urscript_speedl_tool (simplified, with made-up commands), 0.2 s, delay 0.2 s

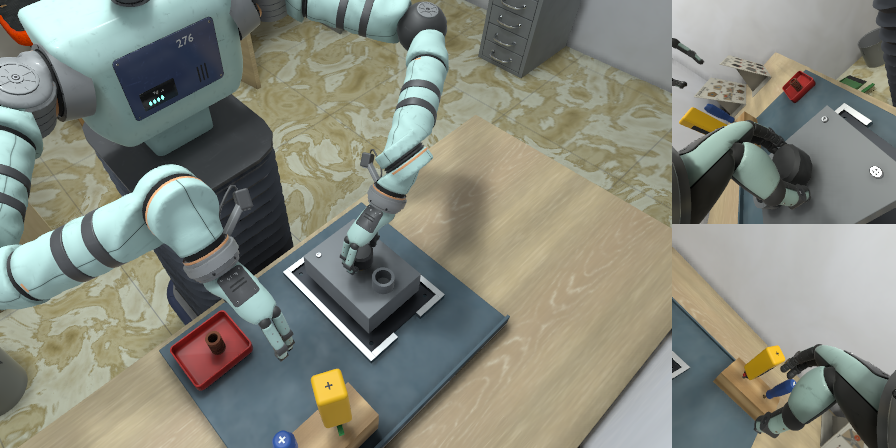R -121 588 290, 2 100 0, 66 -1 -75, 62, tips 12 2 105, 18 77 106, 3 77 105. L 7 749 510, 1 100 2, 65 -2 76, 50, tips 13 -8 104, 18 -71 106, 3 -71 105. Base. Camera 877, -4 79 61, 100 5 0

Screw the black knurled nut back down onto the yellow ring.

right: speedl(in_tool([0.000, 0.000, 0.000, 0.00, 0.00, 0.00]), a=5)
right: rq_move(60)
right: set_thumb([0.000, 0.000, 0.000])
right: set_index([0.000, 0.000, 0.000])
right: set_middle([0.000, 0.000, 0.000])
left: speedl(in_tool([0.003, -0.003, 0.000, 0.02, 0.02, -1.91]), a=5)
left: rq_move(95)
left: set_thumb([0.000, 0.000, 0.000])
left: set_index([0.000, 0.000, 0.000])
left: set_middle([0.000, 0.000, 0.000])
set_base([0.000, 0.000, 0.00])
